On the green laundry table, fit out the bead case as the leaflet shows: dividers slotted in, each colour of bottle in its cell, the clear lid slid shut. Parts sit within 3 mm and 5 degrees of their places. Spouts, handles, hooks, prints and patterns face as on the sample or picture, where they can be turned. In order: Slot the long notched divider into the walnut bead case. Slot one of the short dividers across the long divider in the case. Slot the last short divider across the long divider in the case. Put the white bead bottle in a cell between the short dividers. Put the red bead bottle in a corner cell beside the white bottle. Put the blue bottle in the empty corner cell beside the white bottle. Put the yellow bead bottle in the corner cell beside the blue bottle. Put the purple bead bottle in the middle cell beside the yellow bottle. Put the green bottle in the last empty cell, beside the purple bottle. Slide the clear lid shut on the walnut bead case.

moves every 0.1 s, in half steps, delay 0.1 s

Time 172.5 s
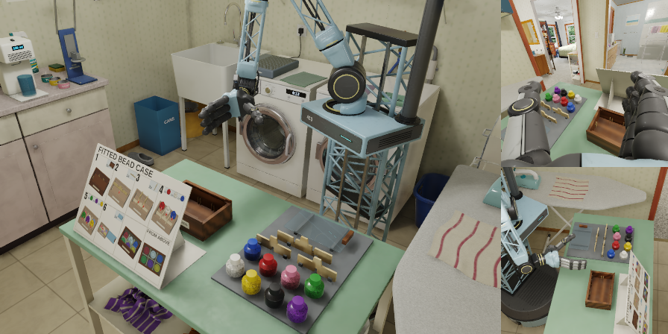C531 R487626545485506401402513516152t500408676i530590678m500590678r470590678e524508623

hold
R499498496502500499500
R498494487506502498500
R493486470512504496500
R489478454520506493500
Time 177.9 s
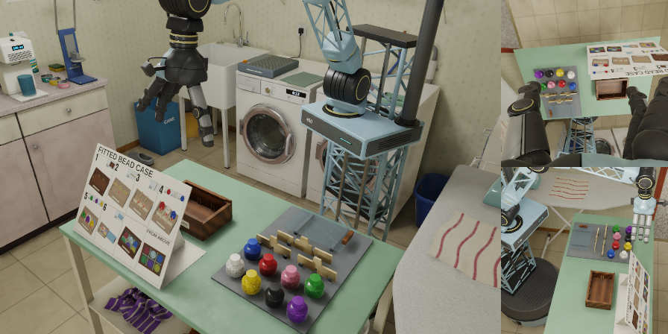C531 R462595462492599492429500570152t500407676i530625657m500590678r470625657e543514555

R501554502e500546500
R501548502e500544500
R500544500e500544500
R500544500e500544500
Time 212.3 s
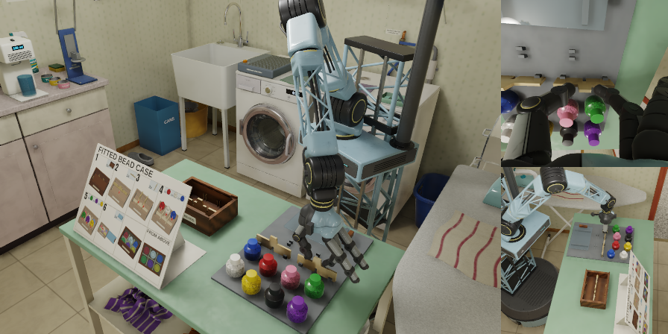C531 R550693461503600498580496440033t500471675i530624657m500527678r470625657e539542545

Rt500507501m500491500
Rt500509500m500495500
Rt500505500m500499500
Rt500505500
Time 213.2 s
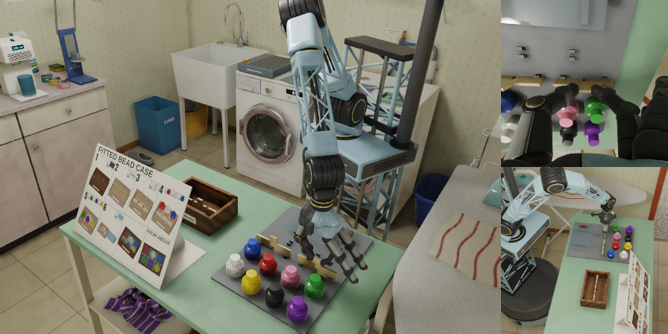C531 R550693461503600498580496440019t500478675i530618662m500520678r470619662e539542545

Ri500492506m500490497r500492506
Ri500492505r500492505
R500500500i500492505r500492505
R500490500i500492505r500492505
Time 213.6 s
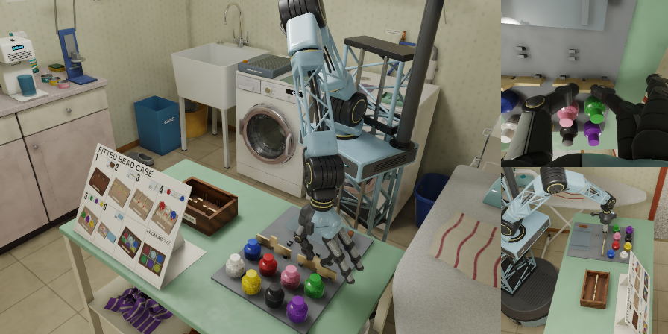C531 R550693461503600497580496440019t500478675i530609669m500520678r470609669e539542545

R500476500i500492505r500492505
R498450501t500506498i500492505r500492505
R492432506500504500500
R468430523500512500500
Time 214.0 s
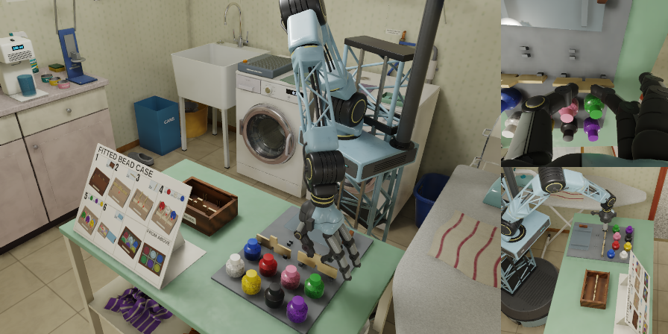C531 R550686461504600497580495440019t500478675i530600674m500520678r470600674e540538550

R443444544500520500500
R423466561502526499500
R416484565502530499500
R412494566500532500500
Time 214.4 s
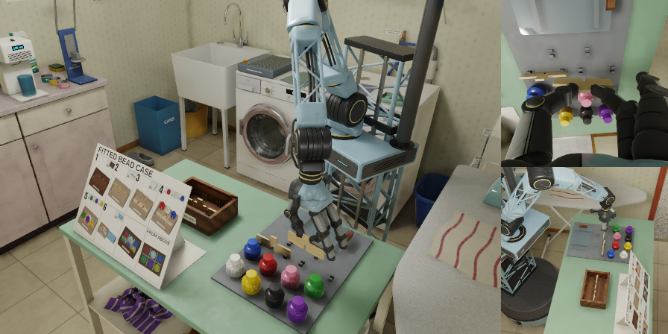C531 R538676470503600497570495428019t500478675i530598675m500520678r470598676e541531563

R412494566500532500500
R413494568500532500500
R412494566503532500500e490488544
R412494566503534500500
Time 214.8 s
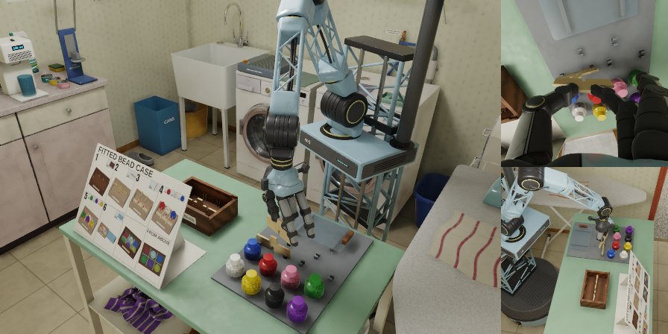C531 R520675485503600496551495414019t500478675i530598675m500520678r470598676e540528573

R413494568500534500500
R413494568500532500500
R413492568501532502500
R412494566501534502500
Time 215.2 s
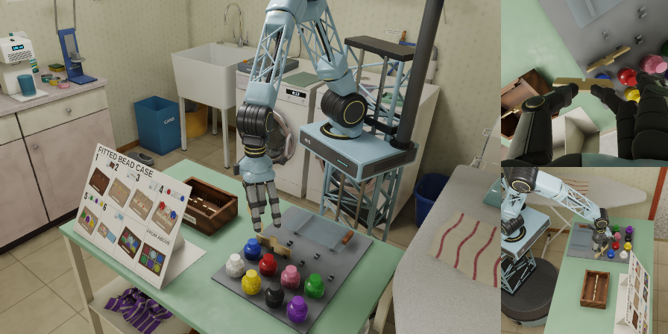C531 R502673499502600495529495404019t500478675i530598675m500520678r470598676e539527580

R414494565500534500500
R412494566502532499500
R412494566503532500500
R412494566501534502500
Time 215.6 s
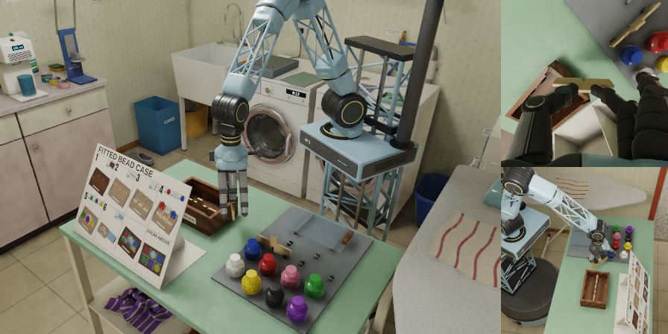C531 R484672513501600496505496400019t500478675i530598676m500520678r470598676e536527586

R415494566501532502500
R413494568500532500500
R415496566500530500500
R422498559501528502500
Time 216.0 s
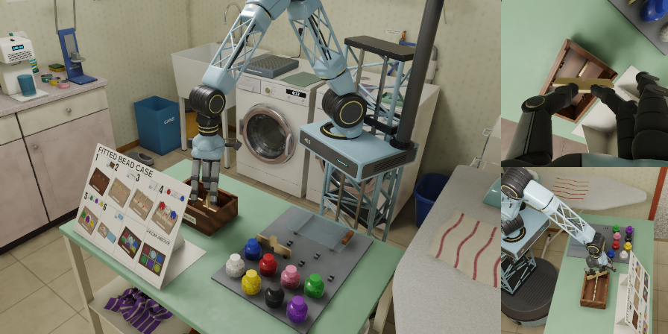C531 R466671527501600496481496402019t500478675i530598676m500520678r470598676e532528591

R433502551501524502500
R455510533501516502500
R477514519501508502500
R490508507
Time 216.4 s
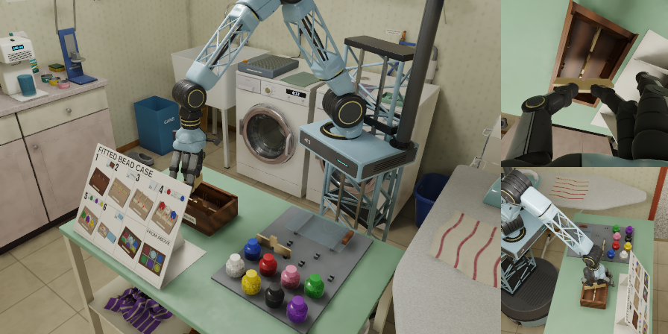C531 R454672537500600496467496406019t500478675i530598676m500520678r470598676e528530592

R498502501
R500500500
hold
hold
hold
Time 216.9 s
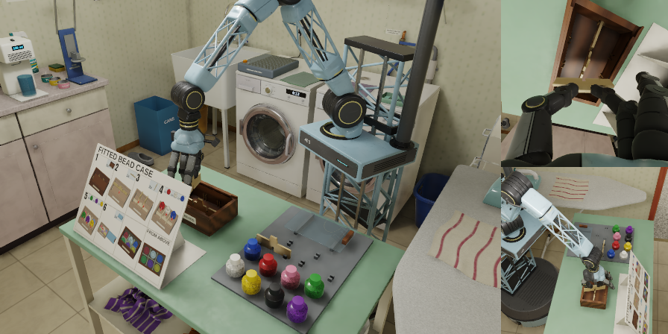C531 R453673537499600497467496406019t500478675i530598676m500520678r470598676e528531592

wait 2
R500510500t500505498m500492497r500500499
R502520499498502501500t500504499i500500499m500493498r500501499
R502528499498504501500i500501499r500501499
R503528500500508500500m500494498r500500499
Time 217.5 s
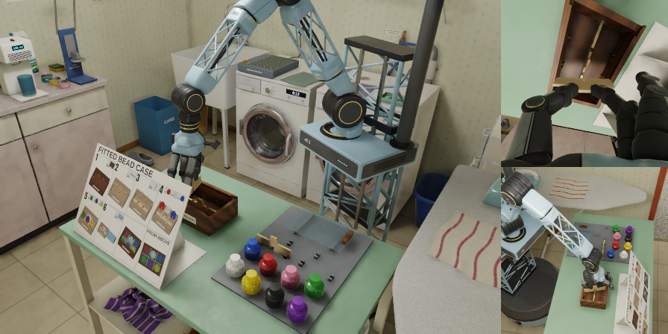C531 R453676537498600496465496406020t500477675i530598675m500520678r470598675e526531591

R500524500500516500500t500504499i500502499r500501499
R500520500500524500500i500502499r500503499
R500516500500528500500i500503498r500504498
R500516500500530500500i500503498m500495498r500503498
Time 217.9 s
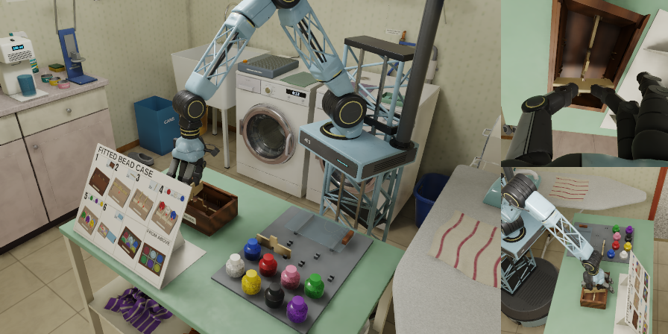C531 R453681537498600496452496413020t500477676i530600674m500520678r470601674e525533588

R500516500500524500500i500503498r500503498
R503516500500516500500t500503499i500503499
R500516500498508501500i500502499
R500518500
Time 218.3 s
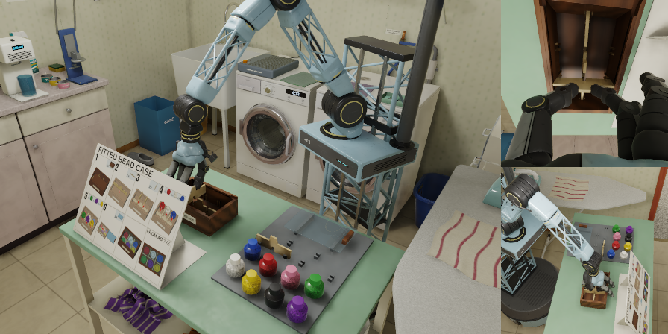C531 R453685537497600497441496420020t500477676i530604672m500521678r470603672e524534586

R500520500500500500500
R500518500
R499512498
R500506500i500501499r500502499
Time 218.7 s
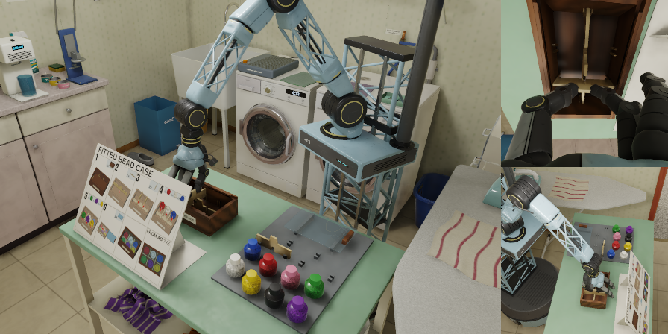C531 R454688537498600497440496420020t500477676i530604672m500520678r470603672e522535585

hold
hold
R500510500
R500518500
